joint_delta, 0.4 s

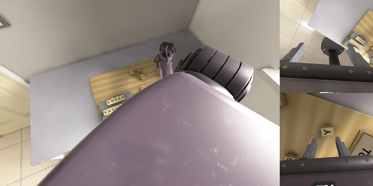R joints 1 2 50 92 14 -95 31, 309 -538 69, 1 1 -100, -100 10 0, 46. L joints 144 15 -140 74 -81 57 130, 545 190 542, 0 0 -100, 0 -100 0, 110. Torso joints 869. Base. Head -50 64. Camera 95 -50 759, 28 -34 -90, -77 -64 0

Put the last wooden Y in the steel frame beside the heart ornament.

R509517516472492508486500 L500500499500500500499500 B500500500 E501500
